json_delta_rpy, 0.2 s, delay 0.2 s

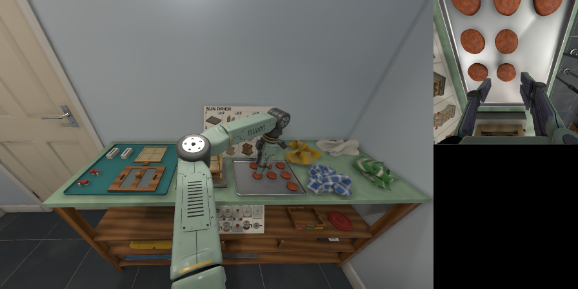R 767 -220 74, 0 12 -99, -100 1 0, 57. Base. Camera 245 -2 541, 84 -2 -55, -2 -100 0

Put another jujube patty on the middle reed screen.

{"arm": {"position": {"x": -0.5, "y": -0.5, "z": -19.4}}}
